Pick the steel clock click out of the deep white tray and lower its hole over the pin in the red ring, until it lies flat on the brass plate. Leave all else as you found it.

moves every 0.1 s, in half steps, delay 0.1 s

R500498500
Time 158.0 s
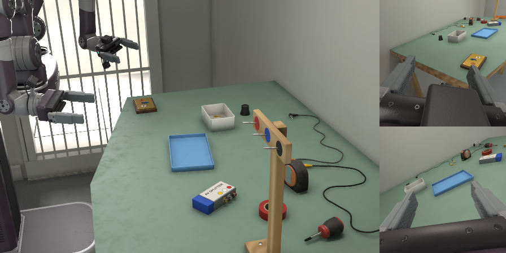C524 R424626563599507488487520403094e366555581 L437625698577507436437528428094e390554734

R498492501 L500492500
R498480501e500482500 L498478501e497480499
R500464500e500466500 L498464501e498466501
R500454500e499458503 L498456501e499458498
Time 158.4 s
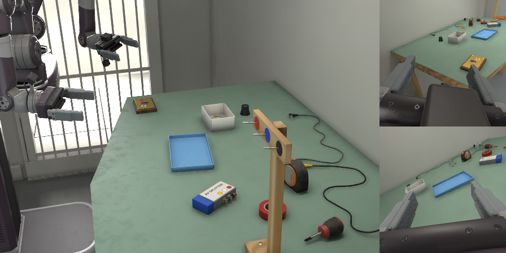C524 R425622563599507488487520403094e366550582 L437621698577507436437528427094e389549734

R498454501e499456503 L498456501e499456498
R498462501e500464496 L500462500e504462502
R500476500e499476491 L500476500e508476505
R500492500
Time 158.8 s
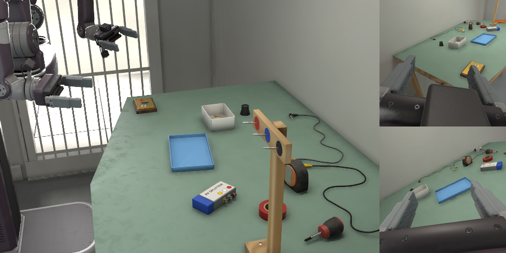C524 R424614563599507489487520403094e366542581 L437613698577507436437528428094e390541734

hold
hold
hold
hold
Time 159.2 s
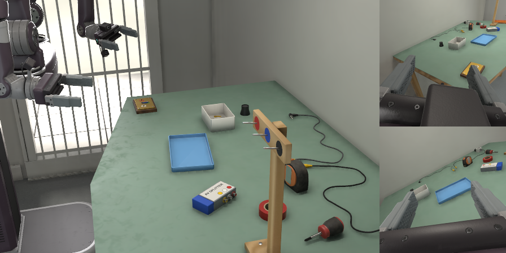C524 R425614563599507488487520403094e366542581 L437613698577507436437528427094e390541735

B500499500
B502494499
B504487497
B506480496
B508474495
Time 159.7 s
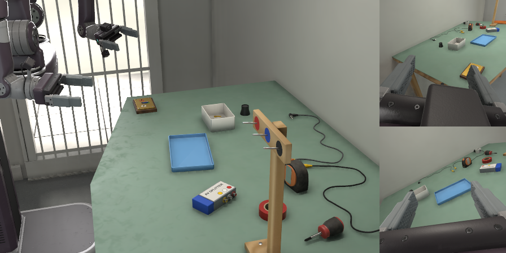C524 R426614559599507488487520403094e368542576 L439613694576507436437528428094e393541729

B510468494
B512461493
B513456492
B515450490
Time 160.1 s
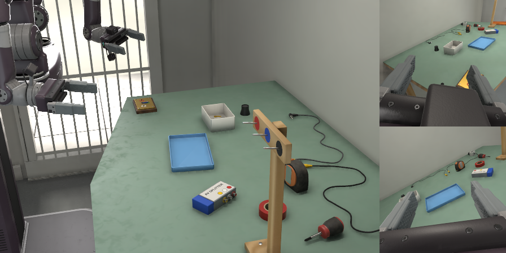C524 R432614543599507486485520403094e375542561 L448613678575507434435528429094e403541713

L501498497 B517446489
B518442489
B518439488
B519436488
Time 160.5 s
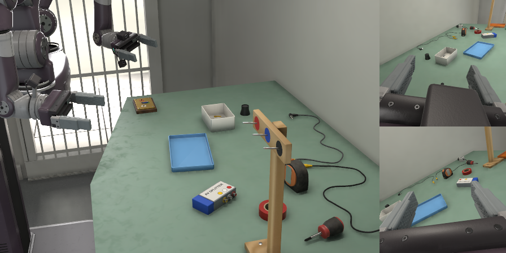C524 R441614518598507483482520404094e385542536 L462613652573507432433528431094e419541687

B519434487
B520433487
B520432487
B520434487
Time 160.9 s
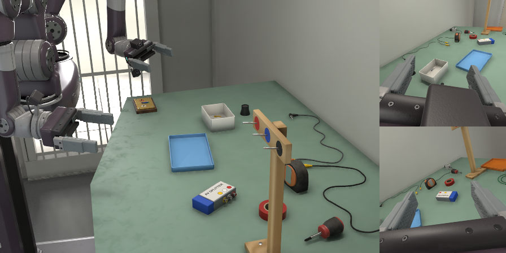C524 R451614486597507479478520405094e395542507 L476613620570507429430528434094e435541657

B520434487
B519436488
B518439489
B517442489
